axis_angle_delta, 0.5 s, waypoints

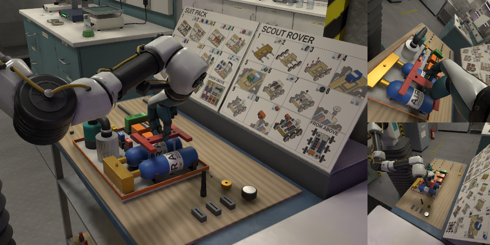R 420 -417 93, 2 0 -100, 36 93 1, 19, tips 15 29 124, 24 62 125, 7 63 125, -10 42 56, -22 41 51. Base. Camera -266 -999 535, 73 54 -42, 60 -80 0

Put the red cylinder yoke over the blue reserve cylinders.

position: 0.0 0.0 -0.9; rotation: 0.45 0.47 -0.76 0.7; gripper: 0.4; thumb: 0.2 1.7 -0.5; index: -0.2 -0.9 -0.3; middle: -0.1 -0.7 -0.3; ring: 0.0 0.0 0.0; little: 0.0 0.0 0.0
base: 0.0 0.0 0.0
